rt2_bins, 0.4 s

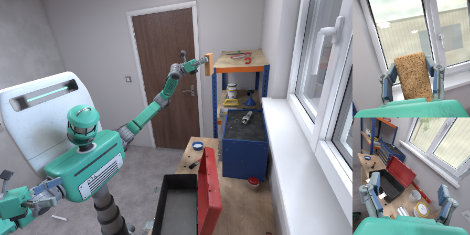R 369 -314 543, 56 82 -12, 82 -53 24, 116. L 561 488 776, 94 0 34, 0 -100 -2, 60. Base. Camera 929 -500 950, -47 77 -43, 87 48 -11

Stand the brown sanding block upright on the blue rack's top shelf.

0 128 131 129 128 128 128 0 128 131 127 129 128 127 144 116 181 134
